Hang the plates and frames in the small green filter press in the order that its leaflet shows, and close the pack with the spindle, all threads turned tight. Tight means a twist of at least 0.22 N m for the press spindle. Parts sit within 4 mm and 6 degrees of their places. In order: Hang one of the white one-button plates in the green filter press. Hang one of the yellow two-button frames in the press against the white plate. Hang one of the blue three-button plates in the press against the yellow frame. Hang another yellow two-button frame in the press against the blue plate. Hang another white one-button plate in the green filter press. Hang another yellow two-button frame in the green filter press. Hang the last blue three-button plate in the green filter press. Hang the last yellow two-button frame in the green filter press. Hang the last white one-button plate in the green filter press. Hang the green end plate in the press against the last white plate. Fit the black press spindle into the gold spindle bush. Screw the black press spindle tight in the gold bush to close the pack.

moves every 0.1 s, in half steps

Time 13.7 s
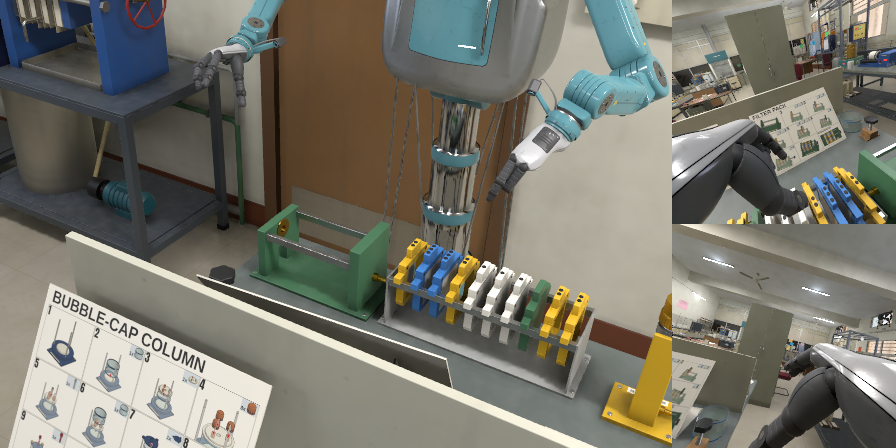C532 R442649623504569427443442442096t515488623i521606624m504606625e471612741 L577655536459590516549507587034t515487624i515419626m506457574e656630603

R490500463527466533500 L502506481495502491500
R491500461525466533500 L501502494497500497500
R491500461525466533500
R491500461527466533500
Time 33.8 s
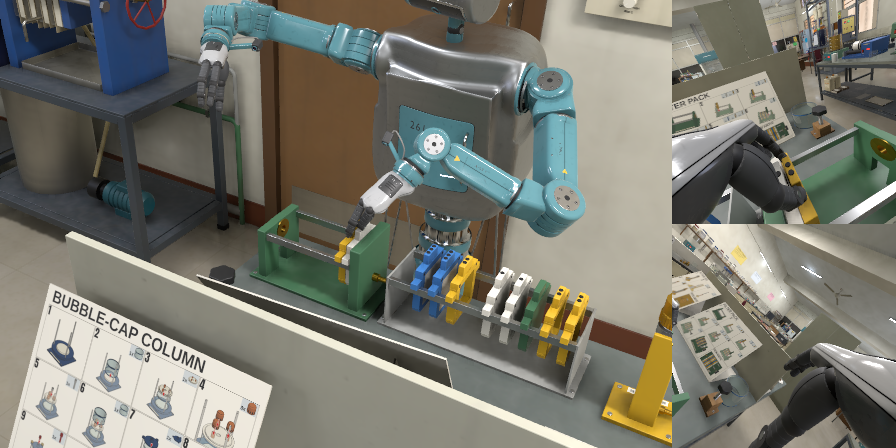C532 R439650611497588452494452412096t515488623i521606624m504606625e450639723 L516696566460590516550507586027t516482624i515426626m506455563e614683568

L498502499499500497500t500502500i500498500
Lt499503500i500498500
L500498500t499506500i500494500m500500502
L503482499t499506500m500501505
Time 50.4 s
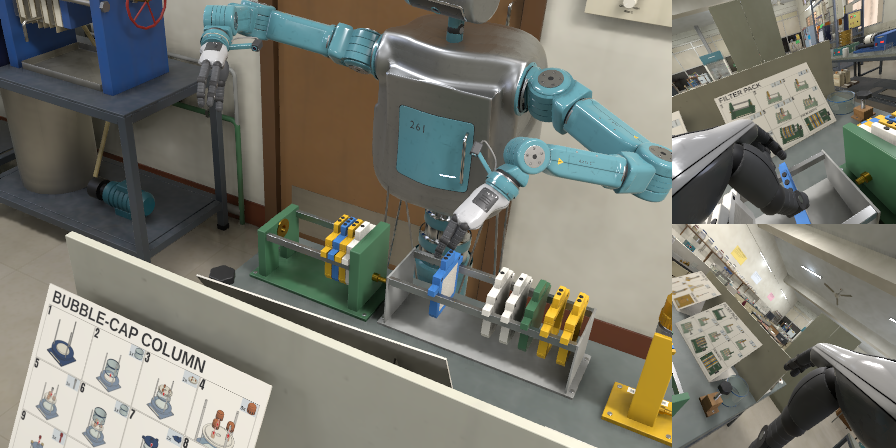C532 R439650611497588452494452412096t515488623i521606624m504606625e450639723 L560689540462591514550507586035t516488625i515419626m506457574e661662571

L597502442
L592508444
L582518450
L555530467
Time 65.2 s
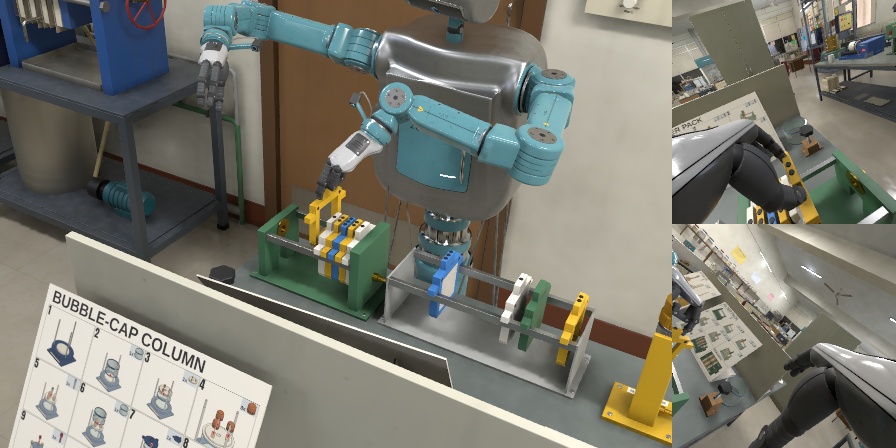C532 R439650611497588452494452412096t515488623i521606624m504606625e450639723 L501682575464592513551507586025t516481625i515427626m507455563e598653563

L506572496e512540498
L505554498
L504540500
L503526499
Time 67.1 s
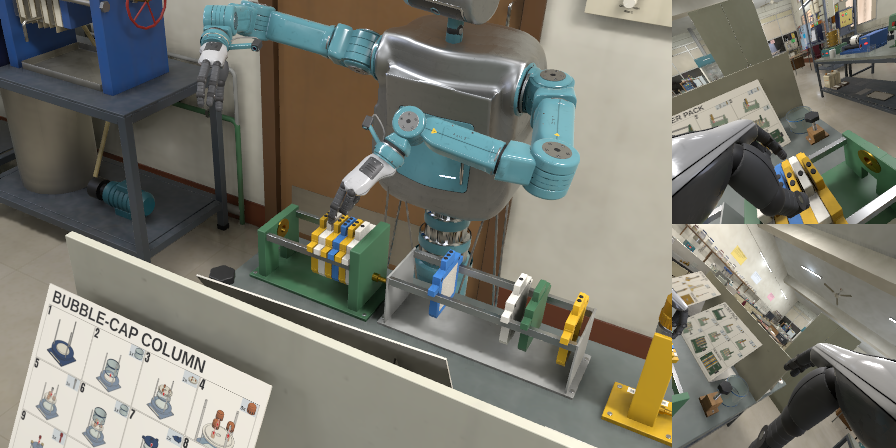C532 R439650611497588452494452412096t515488623i521606624m504606625e450639723 L510690569465593513551507586036t516488624i515419626m507456569e609658561

L590496447501500503500e607496489
L590500447m500501503
L593500446504500502500
L593502446504500502500
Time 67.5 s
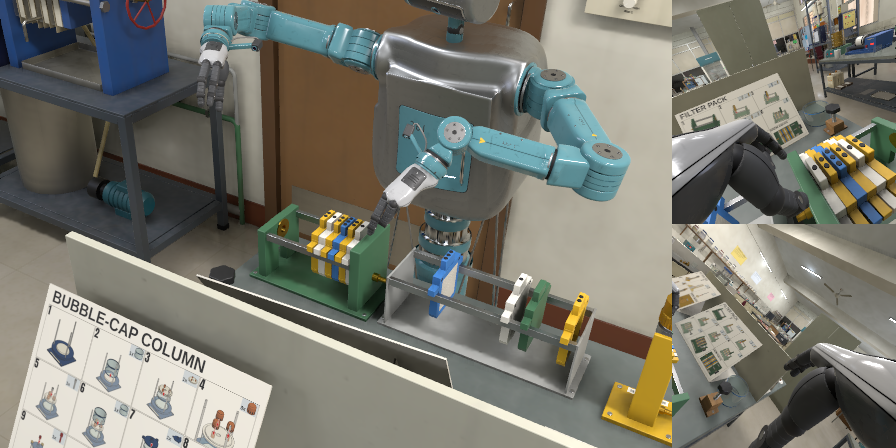C532 R439650611497588452494452412096t515488623i521606624m504606625e450639723 L530689558463592514551507586035t515488624i515419626m507457574e632657560

L591500445m500500501
L590500447501500503500
L590502447e592486533
L585512449502500501500
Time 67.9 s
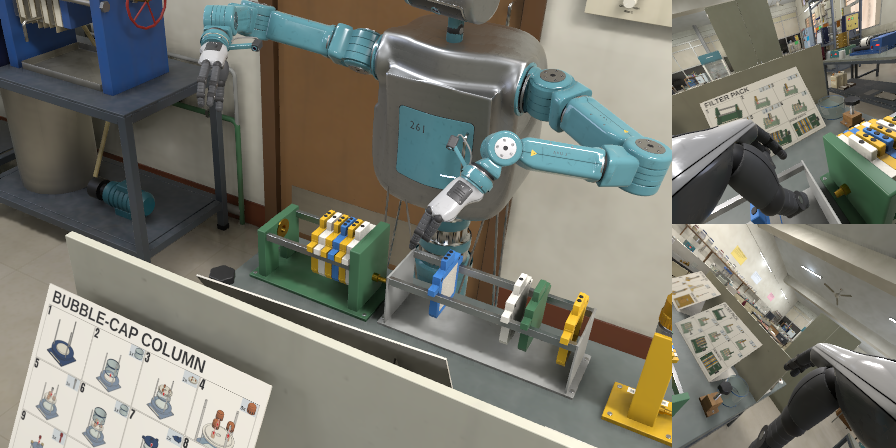C532 R439650611497588452494452412096t515488623i521606624m504606625e450639723 L549689547462591515550507586035t515488624i515419626m507457574e653656566

L574520455502500501500
L548532470502500501500
L523534486
L508524497
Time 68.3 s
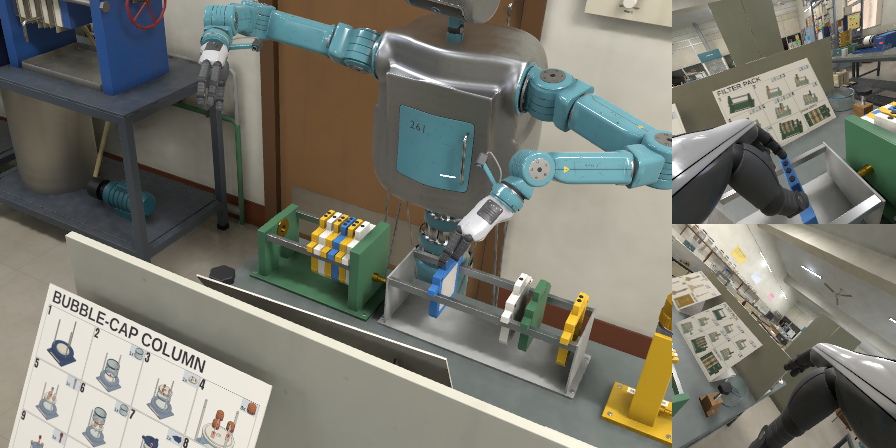C532 R439650611497588452494452412096t515488623i521606624m504606625e450639723 L560695541461591516551507586035t515488624i515419626m507457574e663656571

L500508500
hold
Lt499499500
Lt499497500i500503500
Lt500495500i500505500
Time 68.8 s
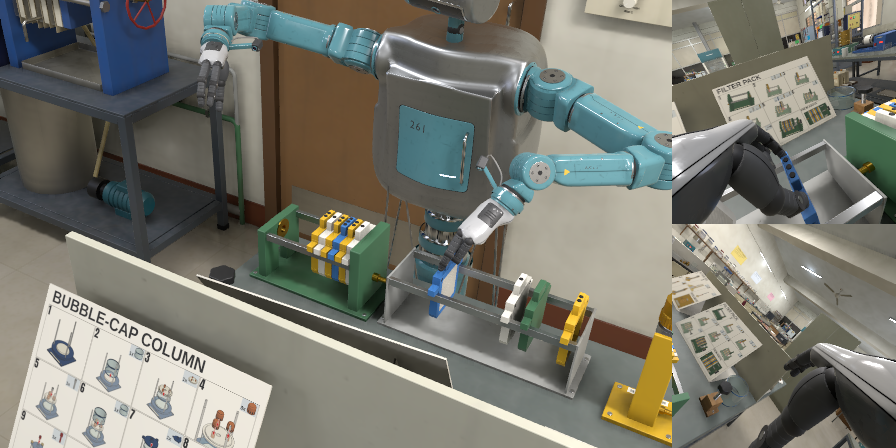C532 R439650611497588452494452412096t515488623i521606624m504606625e450639723 L560696541461591516551507586034t515487624i515420626m507457574e663657571

hold
Lt500495500i500506500
Lt499496500i500501500
Lt499496500
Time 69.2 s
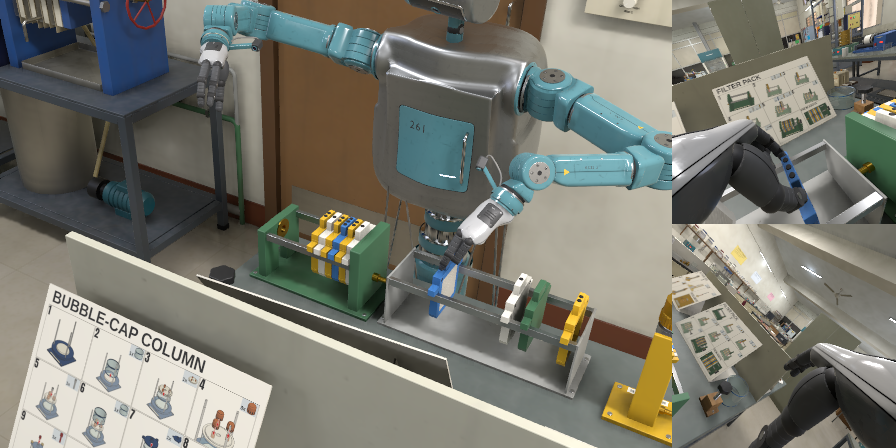C532 R439650611497588452494452412096t515488623i521606624m504606625e450639723 L560696541461591516550507586028t516482625i515423626m507457574e663657571

Lt499496500
Lt499496500
Lt499495500
hold
Lt499499500
Lt499496499i500507499m500500499
Lt500492498i501511498m500500497
Lt500488497i501514497
L500498500t500490498i502511498m500500497
L500480500t500489498i502512498m500500497
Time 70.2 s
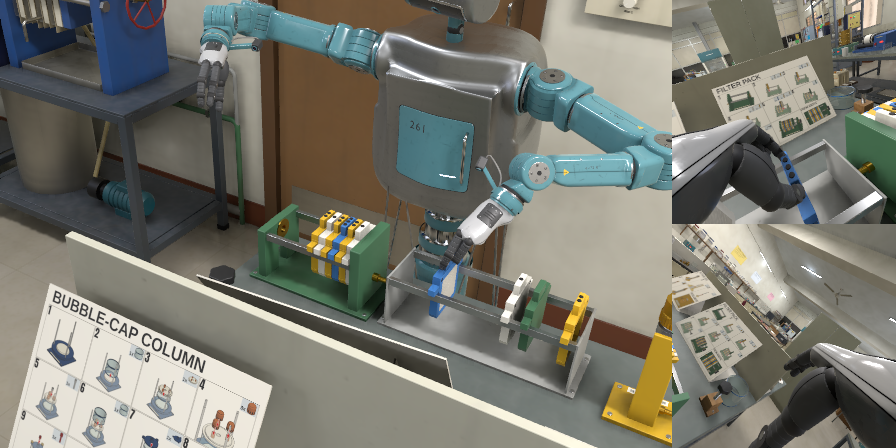C532 R439650611497588452494452412096t515488623i521606624m504606625e450639723 L560696541461591516550506586023t516479624i515425625m507456572e663657571

L500454500m500500497
L500422500i501512498m500500497
L500402500t501488498m500500497
L495394502
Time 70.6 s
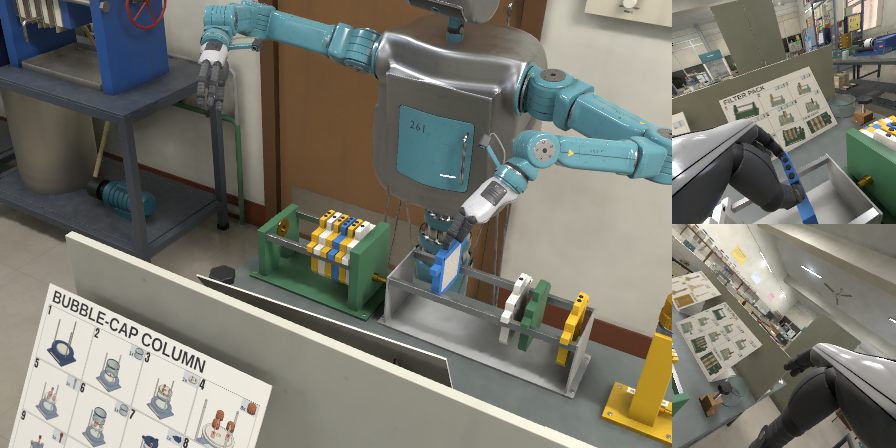C532 R439650611497588452494452412096t515488623i521606624m504606625e450639723 L560682541461591516550507586023t515479624i515425625m507456568e662653571

L486396507m500500497e476464485
L468404519e459462478
L450416531m500500497
L431440540
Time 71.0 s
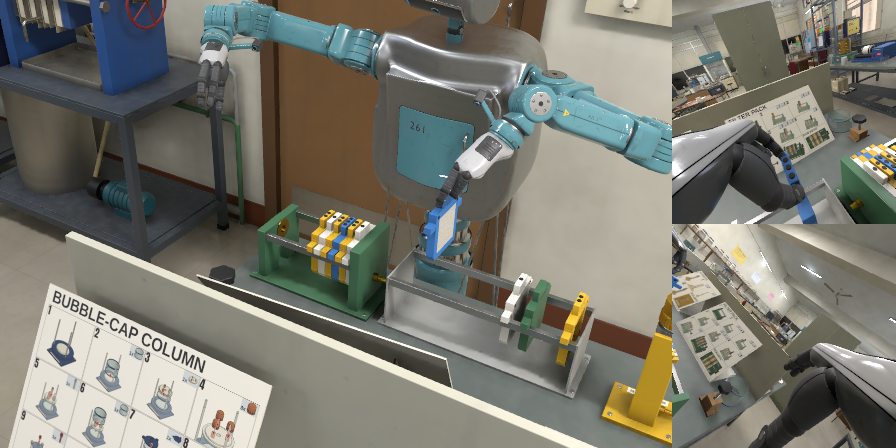C532 R439650611497588452494452412096t515488623i521606624m504606625e450639723 L556663543461591516550507586023t515479624i515425625m507456565e654646566

L419462548
L413480552m500499499
L410492553e414480483
L409498555e409478489
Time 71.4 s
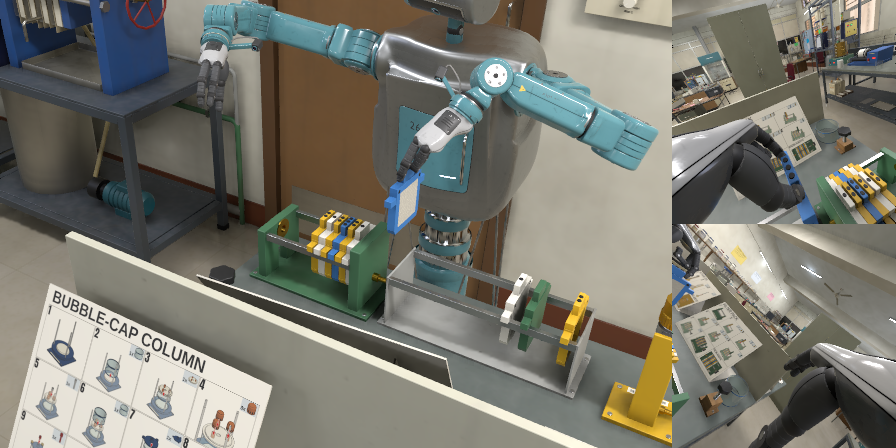C532 R439650611497588452494452412096t515488623i521606624m504606625e450639723 L536656555461591516550506586024t515479624i515425625m507456563e635641561

L409500555e407482495
L410500553e404486500
L410500553e408486506
L409500555e405486514
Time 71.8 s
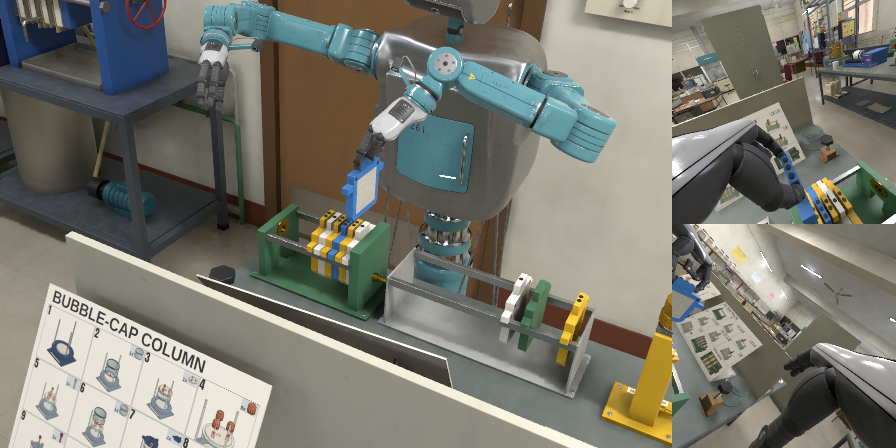C532 R439650611497588452494452412096t515488623i521606624m504606625e450639723 L516657566461591516550506586024t515479624i515425625m507455563e615637561

L411500555e406486521
L418518550e416496523
L430536542
L457544525
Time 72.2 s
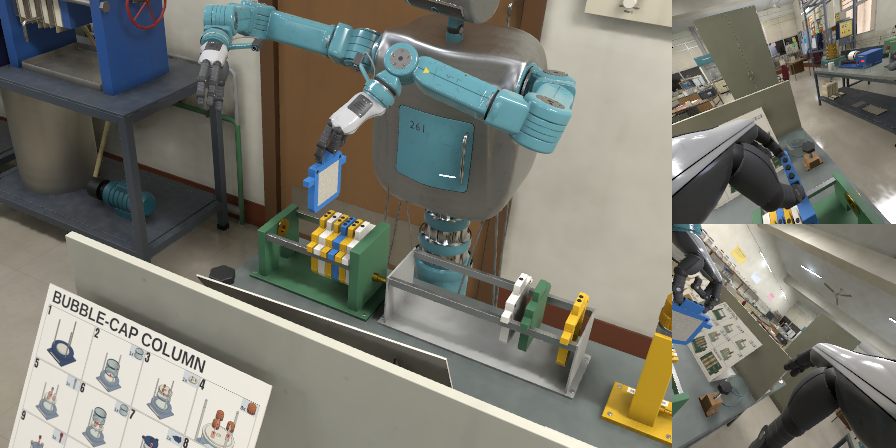C532 R439650611497588452494452412096t515488623i521606624m504606625e450639723 L498660577462591516550506586024t515479624i515425625m507455563e597636565

L483540510t503488498
L497522503
hold
hold
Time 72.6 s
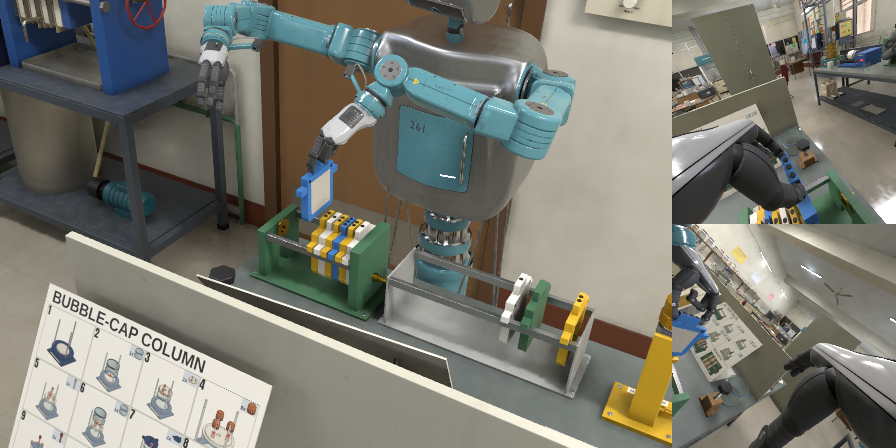C532 R439650611497588452494452412096t515488623i521606624m504606625e450639723 L496666578461591516550507586024t517479624i515425625m507455563e594639565

L500500500
L501504498
L503516499t500488497
L503534499
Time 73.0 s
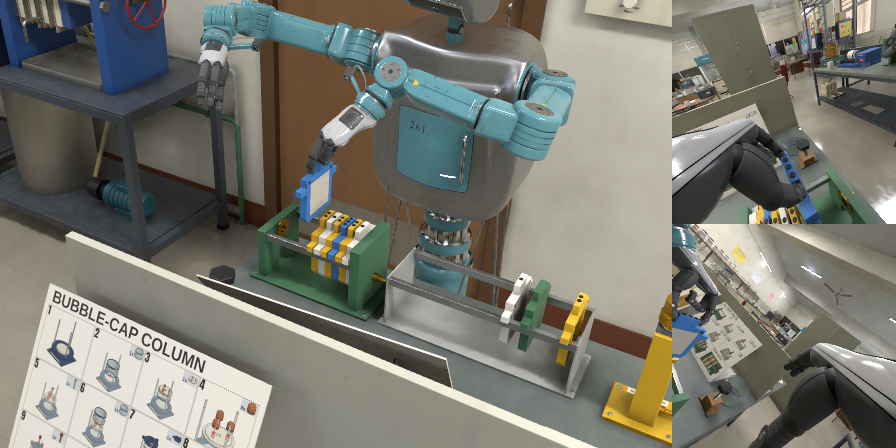C532 R439650611497588452494452412096t515488623i521606624m504606625e450639723 L496667578461591516550507586024t517479624i515425625m507455563e595640565

L505558498
L506576496e509538493
L506586496e512542492
L506584496e511546494
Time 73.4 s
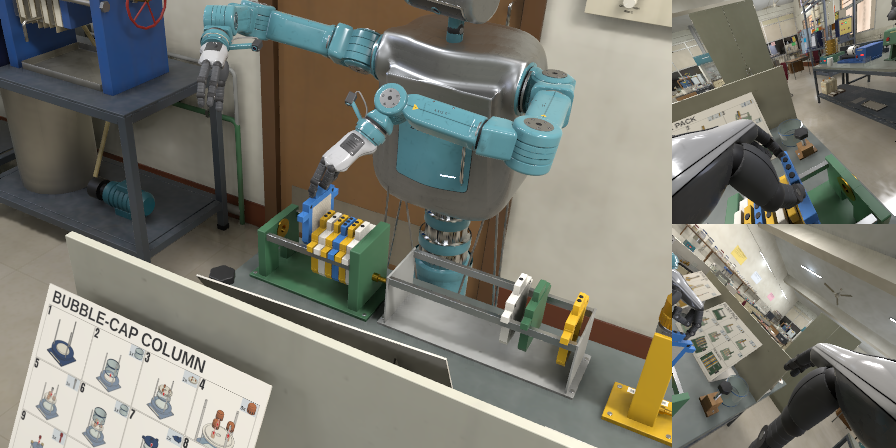C532 R439650611497588452494452412096t515488623i521606624m504606625e450639723 L497682577461591516550507586024t517479624i515425625m507455563e597648564

L505570498e508540497
L504552500e507530499
L504538500e504522500
L503526499e504514500
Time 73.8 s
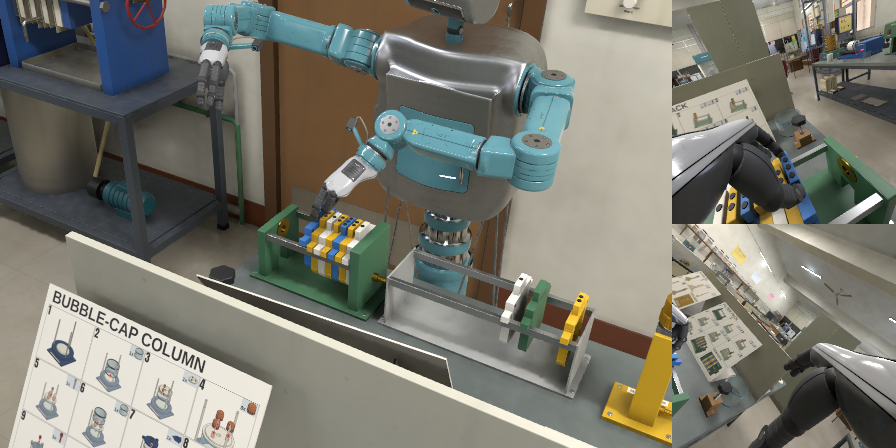C532 R439650611497588452494452412096t515488623i521606624m504606625e450639723 L498694577461591516550507586024t517479624i515425625m507455563e598655563

L503514499
hold
hold
L500502500
Lt500492499i501509499
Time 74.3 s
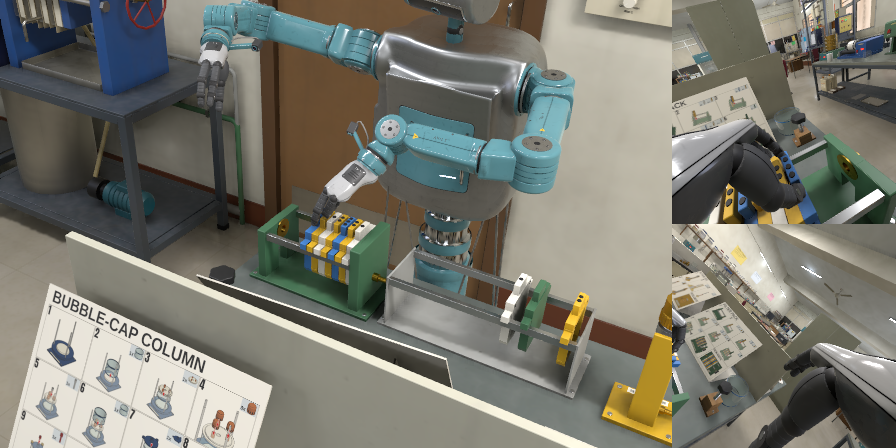C532 R439650611497588452494452412096t515488623i521606624m504606625e450639723 L498696577461591516550507586023t517479624i515425625m507455563e598656563

Lt500497500i500503500
Lt500501500i500499500
L500502500499500497500t500501500i500499500
Lt500502500i500498500
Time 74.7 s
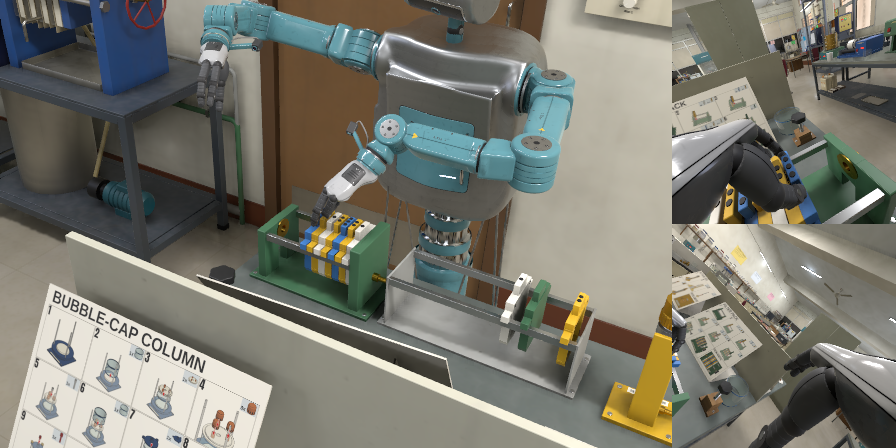C532 R439650611497588452494452412096t515488623i521606624m504606625e450639723 L498696577462591516551506586026t518480624i515423625m507455563e598656564

Lt499503500i500498500
L500496500t499507500i500495500m500500502
L503478497t498508500i500496500m500501506
L515460491498500499500t498507500i500498500
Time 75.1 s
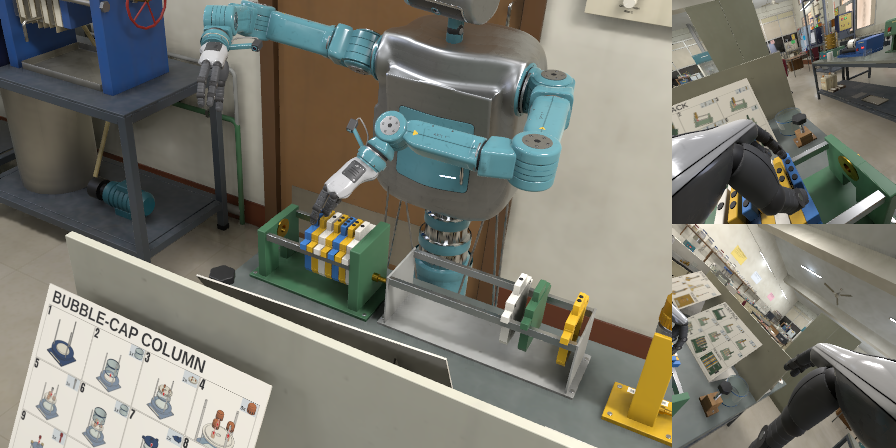C532 R439650611497588452494452412096t515488623i521606624m504606625e450639723 L499695577462591516551506586033t517485624i515419625m507456565e598655563

L547464472t498503500m500500506
L579478453t499500500m500500506e586486478
L594492443e606492480
L597498442e610496488
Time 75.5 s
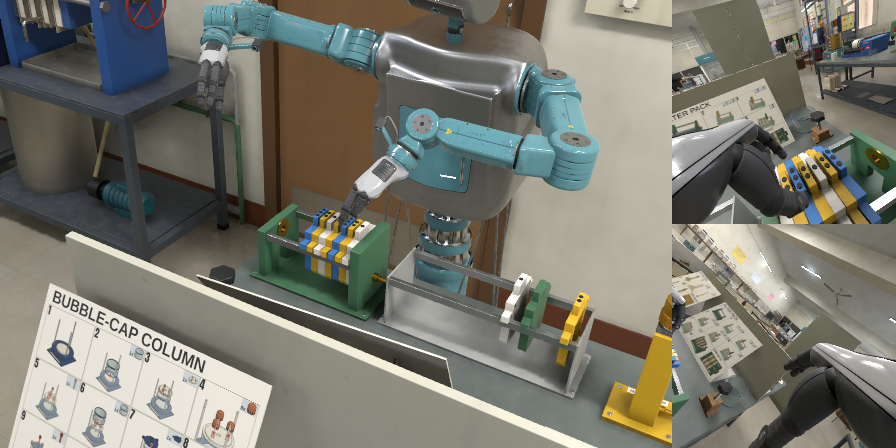C532 R439650611497588452494452412096t515488623i521606624m504606625e450639723 L516689566462591515550507586035t515487624i515419625m507456573e614652560

L596500443e610498497
L597500442m500500501e609498505
L597500442e607498513
L597500442e606498522
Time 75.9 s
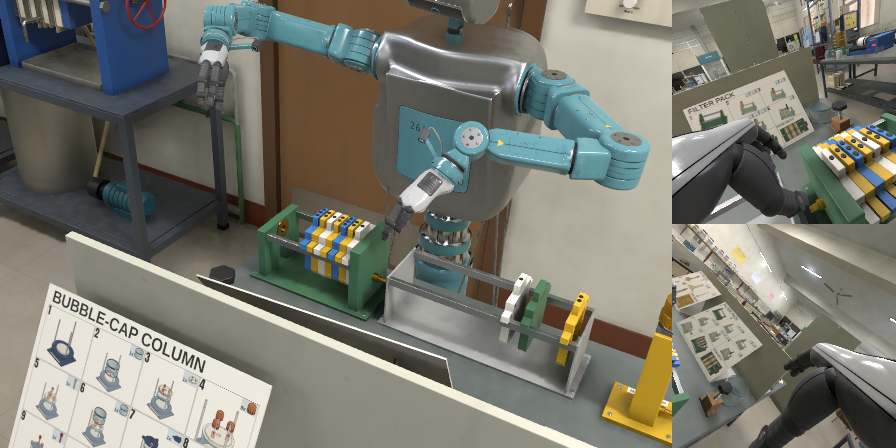C532 R439650611497588452494452412096t515488623i521606624m504606625e450639723 L536689554462591515551507586035t515487624i515419625m507456574e638652561

L597500442499500497500e597496528
L597502442e594496534
L596502443
L597500442
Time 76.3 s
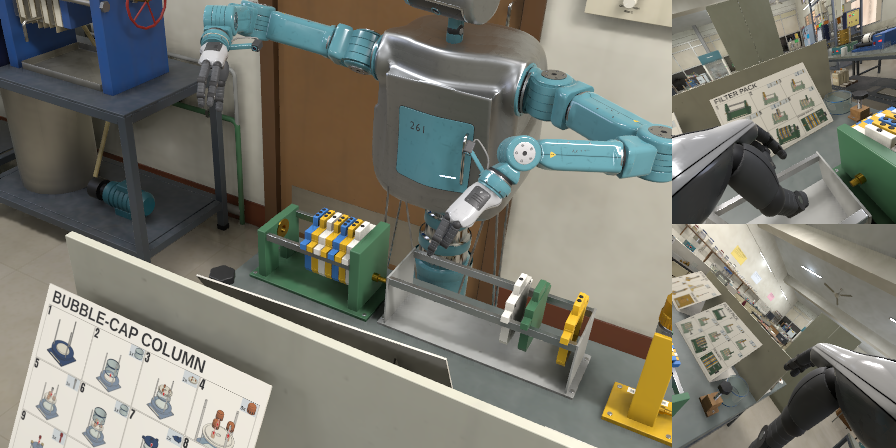C532 R439650611497588452494452412096t515488623i521606624m504606625e450639723 L555690544463592514551507586035t515487624i515419625m507456574e658651568

L597498442
L597500442
L597502442
L597500442
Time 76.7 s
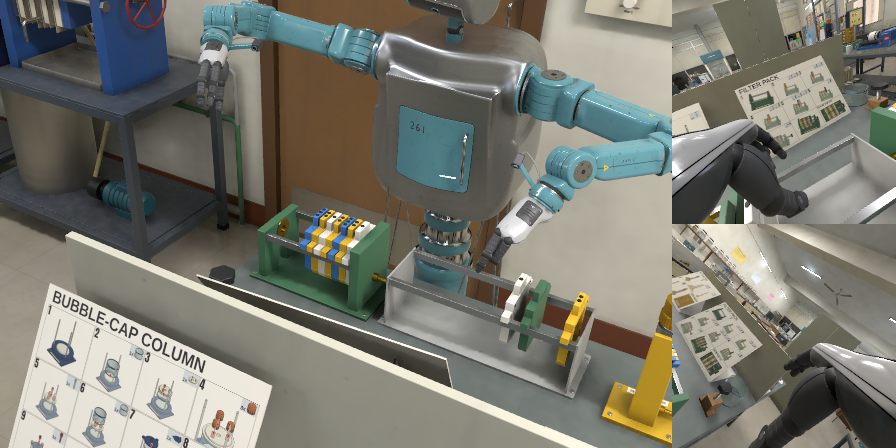C532 R439650611497588452494452412096t515488623i521606624m504606625e450639723 L578689530463592514550507586035t515487624i515419625m507456574e672651577

L597500442499500497500
L597500442
L597502442
L596502443
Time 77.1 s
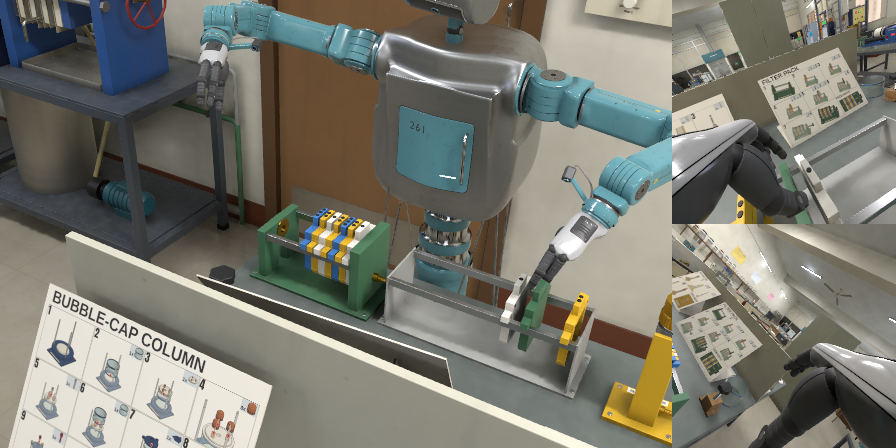C532 R439650611497588452494452412096t515488623i521606624m504606625e450639723 L599690518464592514551507586035t515487624i515419625m507456574e678651584

L593508446
L584518451
L555532467
L524538484
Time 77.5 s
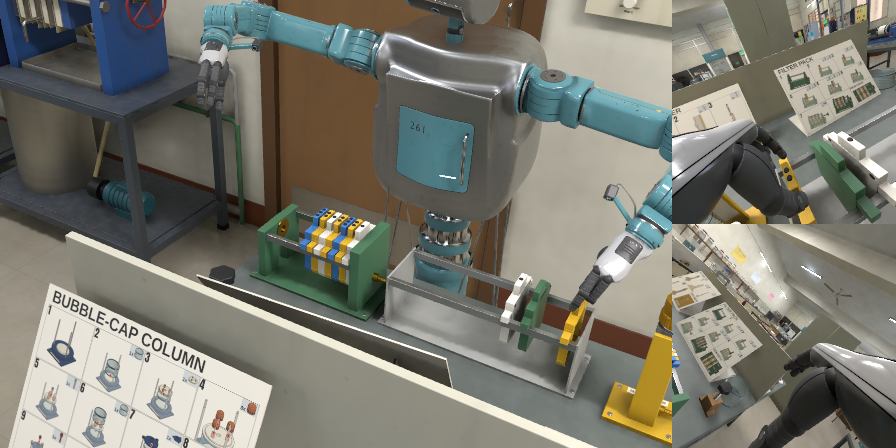C532 R439650611497588452494452412096t515488623i521606624m504606625e450639723 L614694509464592514551507586035t515487624i515419625m507456574e679651585

L507526494
L501510498498498499500
hold
hold
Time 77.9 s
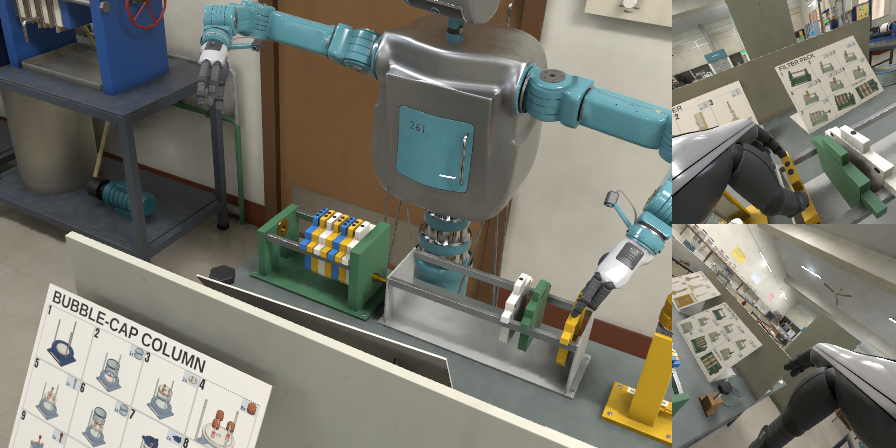C532 R439650611497588452494452412096t515488623i521606624m504606625e450639723 L615696509464592513550507586035t516487624i515419625m507456574e679651585

L499504502t499497500i500503500
Lt499495500i500505500
hold
Lt499495500i500505500
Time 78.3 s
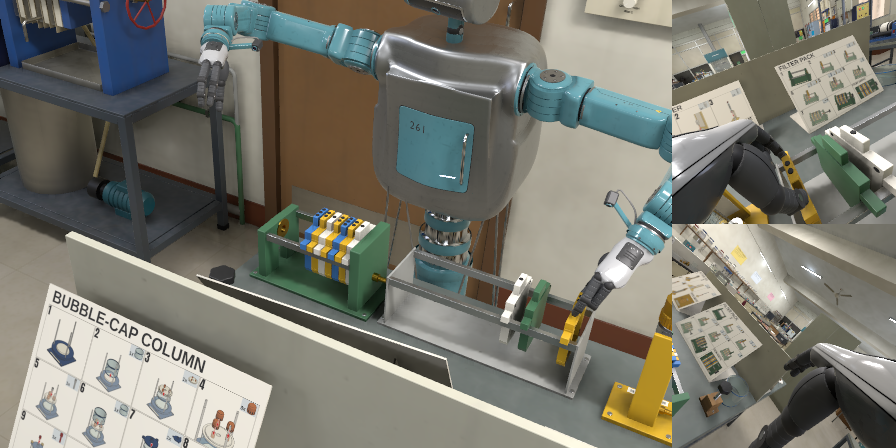C532 R439650611497588452494452412096t515488623i521606624m504606625e450639723 L615696509464592513550507586030t517485624i515423626m507456574e680651585

Li500505500
Lt499496500i500502500
Li500499500
Lt498496500i500499500
Lt498496500
Lt498496500
Lt499500500i500501500
Lt499496499i500506499m500500499
